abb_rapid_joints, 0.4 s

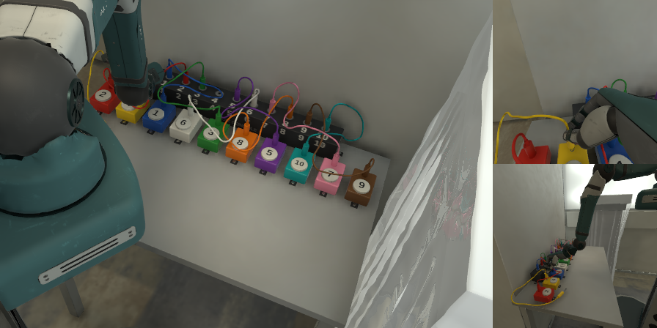R joints -51 88 81 -44 59, 435 520 816, -9 70 -70, 99 13 0, 0, tips 15 39 125, 17 55 126, 6 44 71. Torso joints 831. Base. Camera -12 -411 1653, 46 48 -75, 79 -60 9
MoveAbsJ [-50.9,87.6,80.7,-44.2,59.1], vmax, fine, tool0;
g_MoveTo 0.0;
Set_thumb [15.2,38.8,124.7];
Set_index [17.0,54.8,126.3];
Set_middle [6.2,44.0,71.2];
Set_torso [831.5];
Set_base [0.0,0.0,0.0];

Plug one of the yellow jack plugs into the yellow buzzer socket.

MoveAbsJ [-50.9,88.9,79.4,-44.1,59.1], vmax, fine, tool0;
Set_thumb [16.1,54.6,119.2];
Set_index [19.1,38.8,120.4];
Set_middle [6.2,44.0,66.5];
